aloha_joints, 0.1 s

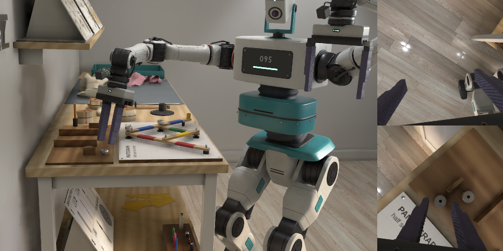R joints 95 30 -96 60 -92 76 31, 663 -252 58, 25 0 -97, -1 -100 0, 42. L joints -33 125 54 88 119 -105 27, 426 370 273, 0 0 -100, 0 -100 0, 128. Torso joints 216. Base. Camera 1542 821 452, -74 -62 -24, -65 76 3
[-0.571, 2.179, 0.950, 1.544, 2.083, -1.833, 0.478, 1.00, 1.657, 0.531, -1.680, 1.049, -1.604, 1.329, 0.539, 0.33, 0.216, 0.000, 0.000, 0.000]

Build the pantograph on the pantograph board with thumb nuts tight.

[-0.572, 2.179, 0.950, 1.543, 2.084, -1.833, 0.477, 1.00, 1.657, 0.537, -1.681, 1.061, -1.609, 1.321, 0.546, 0.33, 0.216, 0.000, 0.000, 0.000]
